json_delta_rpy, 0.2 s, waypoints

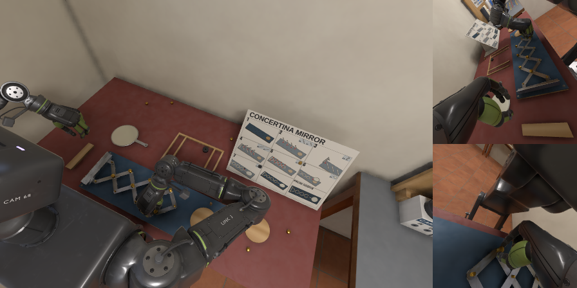R 184 -46 52, -3 1 -100, -95 30 3, 4, tips 15 33 125, 16 59 126, 7 44 68, -10 42 60, -21 41 54. L 294 360 159, 1 0 -100, -35 94 -1, 22, tips 15 -29 124, 24 -65 125, 6 -66 125, -10 -40 66, -22 -39 60. Base. Camera 77 -300 838, 52 18 -84, 41 -91 6

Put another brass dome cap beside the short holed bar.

{"right": {"position": {"x": 0.5, "y": 0.1, "z": -4.5}, "rotation": {"roll": -0.2, "pitch": -0.1, "yaw": -0.3}, "grip": 0.00, "thumb": {"thumb_x": 0.6, "thumb_y": 5.2, "thumb_z": -1.2}, "index": {"index_x": 0.6, "index_y": -4.8, "index_z": -1.3}, "middle": {"middle_x": 0.0, "middle_y": -0.2, "middle_z": -0.5}, "ring": {"ring_x": -0.1, "ring_y": 0.1, "ring_z": -0.6}, "little": {"little_x": 0.4, "little_y": 0.1, "little_z": -0.4}}, "left": {"position": {"x": -0.4, "y": -0.2, "z": 0.2}, "rotation": {"roll": 0.1, "pitch": 0.0, "yaw": -0.5}, "grip": 0.23, "thumb": {"thumb_x": 0.1, "thumb_y": 0.5, "thumb_z": -0.1}, "index": {"index_x": -0.2, "index_y": 0.8, "index_z": 0.2}, "middle": {"middle_x": 0.0, "middle_y": -0.4, "middle_z": -0.2}, "ring": {"ring_x": 0.0, "ring_y": -0.9, "ring_z": -0.2}, "little": {"little_x": 0.3, "little_y": 0.0, "little_z": 0.1}}, "base": {"forward": -0.1, "left": 0.2, "turn_left": 0.0}}
